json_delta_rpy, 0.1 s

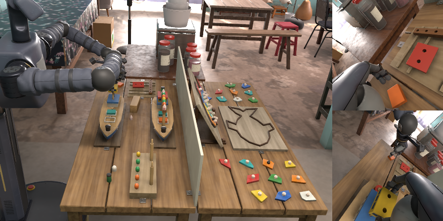R 423 144 159, -1 -1 -100, 7 100 -1, 52, tips 15 14 124, 24 81 125, 6 82 125, -10 43 56, -22 42 51. L 453 495 42, 0 0 -100, -51 -86 0, 60, tips 15 -9 124, 23 -84 125, 6 -84 126, -10 -40 66, -22 -39 59. Camera 467 -1463 914, 13 87 -48, 99 -11 6

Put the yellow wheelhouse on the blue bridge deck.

{"right": {"position": {"x": 0.1, "y": 0.0, "z": -2.3}, "grip": 0.39}, "left": {"grip": 0.62}}
